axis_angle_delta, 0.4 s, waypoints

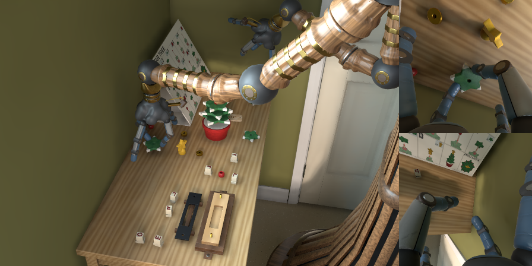R 587 -417 206, 59 -21 -78, -32 -95 1, 47, tips 0 -33 179, 144 0 160, 0 33 179, -146 0 157. L 753 98 43, 0 0 -100, -99 12 0, 43, tips 0 31 179, 126 0 172, 0 -31 178, -125 0 172. Base. Camera 68 1177 1034, 34 -72 -60, -91 -42 0

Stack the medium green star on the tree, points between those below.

right position: 0.0 0.0 0.0; gripper: 4.7; thumb: 0.0 0.0 0.0; index: 0.3 0.0 -0.3; middle: 0.0 0.0 0.0; ring: 0.0 0.0 0.0
left position: -4.1 -4.3 14.3; rotation: 0.04 -0.04 -1.00 13.2; gripper: 2.7; thumb: 0.0 -0.4 -0.2; index: 0.1 0.0 0.0; middle: 0.0 0.6 -0.2; ring: 0.0 0.0 0.0
base: 0.0 0.0 0.0
